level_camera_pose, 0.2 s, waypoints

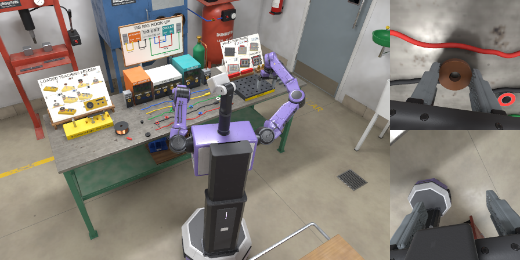R 489 1075 1696, 0 100 0, 99 0 14, 94. L -107 1329 1689, 1 100 0, -95 1 -32, 47. Base. Camera 2197, 0 65 76, 100 0 0
R622769674500600500599500514094 L473832672501600500405501468047 B500500500

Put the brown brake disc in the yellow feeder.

L467824669501600500408501460037
